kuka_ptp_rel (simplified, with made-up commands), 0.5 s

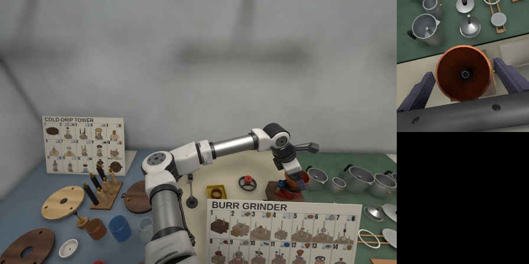R joints -27 81 83 104 90 65 14, 696 -333 971, 2 -57 -82, -100 -2 0, 96. Torso joints 677. Base. Camera 257 6 1483, 80 5 -60, 6 -100 0

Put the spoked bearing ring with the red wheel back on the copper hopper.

PTP_REL {A1 0.93, A2 4.04, A3 -2.92, A4 -0.83, A5 -3.29, A6 3.66, A7 -0.88}
GRIP(103.6)
